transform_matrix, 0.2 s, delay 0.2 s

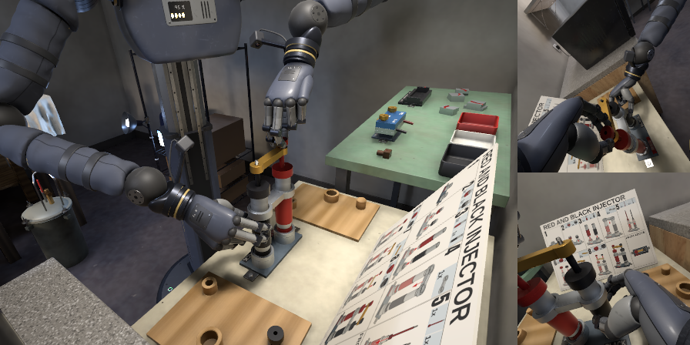R 462 -41 105, -3 82 -57, 100 4 0, 30, tips 15 25 124, 24 70 125, 6 70 124, -10 43 56, -22 42 51. L 424 44 255, 0 0 -100, -56 83 0, 18, tips 16 -31 124, 24 -64 125, 6 -63 125, -10 -42 56, -22 -41 51. Base. Camera 883 -253 475, -78 41 -47, 49 87 -6
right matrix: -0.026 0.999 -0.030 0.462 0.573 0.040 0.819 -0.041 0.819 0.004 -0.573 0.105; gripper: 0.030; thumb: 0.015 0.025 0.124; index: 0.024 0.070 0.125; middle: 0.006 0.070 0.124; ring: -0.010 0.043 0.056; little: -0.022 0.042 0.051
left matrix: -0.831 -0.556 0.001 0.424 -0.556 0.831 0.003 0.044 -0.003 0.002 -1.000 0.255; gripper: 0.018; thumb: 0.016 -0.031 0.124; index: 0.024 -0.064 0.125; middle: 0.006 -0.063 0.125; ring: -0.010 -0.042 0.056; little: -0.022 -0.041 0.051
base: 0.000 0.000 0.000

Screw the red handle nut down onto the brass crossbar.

right matrix: -0.024 0.999 -0.032 0.462 0.575 0.040 0.817 -0.041 0.818 0.001 -0.576 0.102; gripper: 0.015; thumb: 0.017 0.059 0.111; index: 0.022 0.051 0.119; middle: 0.005 0.054 0.119; little: -0.021 0.041 0.052
left matrix: -0.995 -0.098 -0.002 0.428 -0.098 0.995 -0.001 0.046 0.002 -0.001 -1.000 0.251; gripper: 0.003; thumb: 0.017 -0.058 0.113; index: 0.022 -0.049 0.120; middle: 0.006 -0.052 0.120; ring: -0.010 -0.043 0.056; little: -0.022 -0.042 0.050
